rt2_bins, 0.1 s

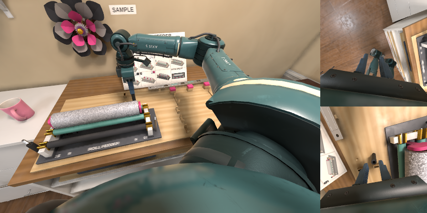R 499 -279 960, 0 0 -100, -85 53 0, 30. L 331 331 1051, 0 0 -100, 34 -94 0, 32. Base. Head -45 45. Camera 87 -57 1292, 50 -50 -71, -71 -71 0

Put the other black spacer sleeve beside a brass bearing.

0 128 128 120 128 128 128 186 128 128 128 128 128 128 180 128 128 128 128 128
